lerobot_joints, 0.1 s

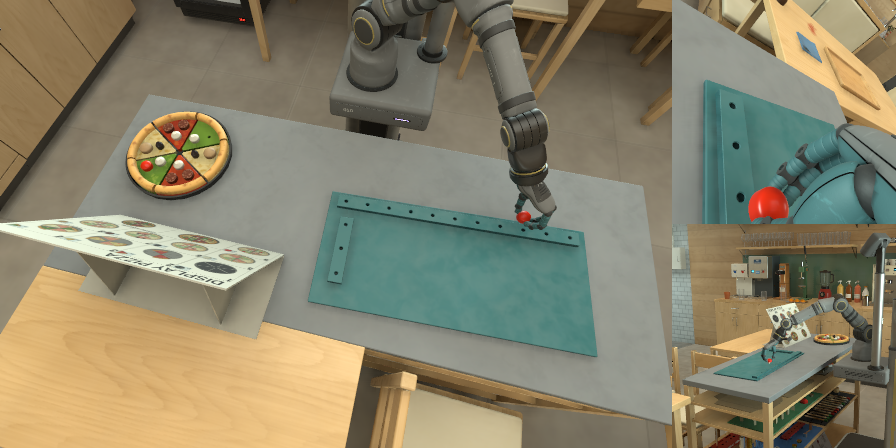R joints -61 38 -24 82 37 28 -31, 458 418 72, 1 1 -100, 65 76 1, 19, tips 13 23 105, 18 56 105, 4 54 105. Torso joints 463. Base. Camera 880 102 763, -40 -11 -91, -24 97 -1
{"j1.pos": -61.1, "j2.pos": 38.0, "j3.pos": -24.1, "j4.pos": 82.5, "j5.pos": 36.9, "j6.pos": 28.0, "j7.pos": -30.7, "grip.pos": 24, "thumb_x.pos": 13.0, "thumb_y.pos": 23.0, "thumb_z.pos": 104.5, "index_x.pos": 17.5, "index_y.pos": 55.6, "index_z.pos": 105.2, "middle_x.pos": 3.8, "middle_y.pos": 54.3, "middle_z.pos": 105.1, "t1.pos": 463.0, "forward.pos": 0.0, "left.pos": 0.0, "turn_left.pos": 0.0}

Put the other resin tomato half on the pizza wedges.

{"j1.pos": -53.9, "j2.pos": 26.4, "j3.pos": -20.0, "j4.pos": 99.0, "j5.pos": 40.6, "j6.pos": 23.9, "j7.pos": -43.9, "grip.pos": 5, "thumb_x.pos": 13.8, "thumb_y.pos": 36.9, "thumb_z.pos": 100.7, "index_x.pos": 17.0, "index_y.pos": 46.2, "index_z.pos": 102.5, "middle_x.pos": 4.1, "middle_y.pos": 49.3, "middle_z.pos": 103.3, "t1.pos": 462.9, "forward.pos": 0.0, "left.pos": 0.0, "turn_left.pos": 0.0}
